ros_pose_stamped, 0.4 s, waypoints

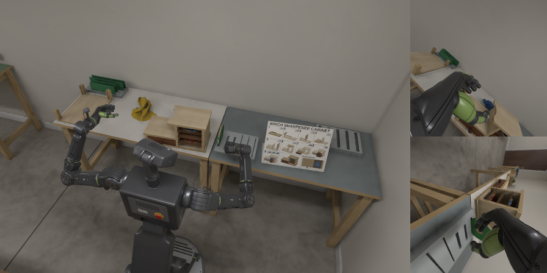R 608 -273 133, 79 -3 -61, -14 97 -22, 30, tips 15 24 124, 24 70 125, 7 70 125, -10 40 66, -21 39 60. L 400 407 459, 67 -69 -26, -72 -70 -1, 60, tips 15 -10 124, 21 -85 126, 4 -84 126, -13 -85 122, -28 -87 109. Base. Camera -654 -436 1528, 67 19 -71, 28 -96 1
right_pose: {position: {x: 0.6079, y: -0.2726, z: 0.1334}, orientation: {x: -0.112, y: 0.890, z: -0.069, w: 0.436}}
right_gripper: {position: 0.0302}
right_thumb: {thumb_x: 0.0152, thumb_y: 0.0245, thumb_z: 0.1238}
right_index: {index_x: 0.0239, index_y: 0.0695, index_z: 0.1249}
right_middle: {middle_x: 0.0065, middle_y: 0.0697, middle_z: 0.1251}
right_ring: {ring_x: -0.0096, ring_y: 0.0402, ring_z: 0.0659}
right_little: {little_x: -0.0210, little_y: 0.0387, little_z: 0.0597}
left_pose: {position: {x: 0.3997, y: 0.4073, z: 0.4594}, orientation: {x: 0.730, y: -0.315, z: 0.561, w: 0.231}}
left_gripper: {position: 0.0597}
left_thumb: {thumb_x: 0.0152, thumb_y: -0.0099, thumb_z: 0.1243}
left_index: {index_x: 0.0212, index_y: -0.0847, index_z: 0.1258}
left_middle: {middle_x: 0.0042, middle_y: -0.0844, middle_z: 0.1256}
left_ring: {ring_x: -0.0127, ring_y: -0.0849, ring_z: 0.1220}
left_little: {little_x: -0.0277, little_y: -0.0867, little_z: 0.1088}
base: {forward: 0.0000, left: 0.0000, turn_left: 0.000}

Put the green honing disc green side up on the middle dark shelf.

right_pose: {position: {x: 0.6608, y: -0.1730, z: 0.1474}, orientation: {x: -0.005, y: 0.918, z: -0.012, w: 0.396}}
right_gripper: {position: 0.0304}
right_thumb: {thumb_x: 0.0153, thumb_y: 0.0242, thumb_z: 0.1239}
right_index: {index_x: 0.0239, index_y: 0.0696, index_z: 0.1249}
right_ring: {ring_x: -0.0096, ring_y: 0.0404, ring_z: 0.0658}
right_little: {little_x: -0.0208, little_y: 0.0386, little_z: 0.0597}
left_pose: {position: {x: 0.3998, y: 0.4086, z: 0.4589}, orientation: {x: 0.730, y: -0.314, z: 0.561, w: 0.232}}
left_gripper: {position: 0.0598}
left_thumb: {thumb_x: 0.0152, thumb_y: -0.0096, thumb_z: 0.1243}
left_middle: {middle_x: 0.0043, middle_y: -0.0851, middle_z: 0.1256}
left_ring: {ring_x: -0.0127, ring_y: -0.0851, ring_z: 0.1220}
left_little: {little_x: -0.0278, little_y: -0.0866, little_z: 0.1088}
